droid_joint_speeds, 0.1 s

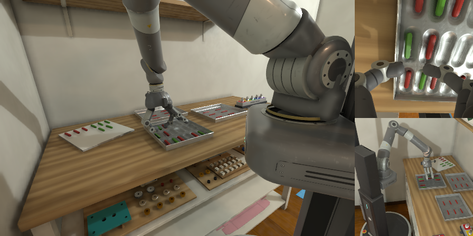R joints -36 53 -67 117 42 63 43, 513 -149 49, -1 -6 -100, -55 -84 6, 29, tips 0 -28 158, 30 121 160, 0 25 160, -30 122 159. Torso joints 762. Base. Camera 177 454 332, 37 -87 -32, -92 -38 -3

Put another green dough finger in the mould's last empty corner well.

[0.15, 0.29, 0.12, -0.73, -0.06, 0.19, 0.14, 0.81, 0.000, 0.000, 0.000, 0.000, 0.000, 0.000, 0.000, 0.000, 0.000, 0.000, 0.000, 0.000, 0.003, 0.000, 0.000, 0.00]
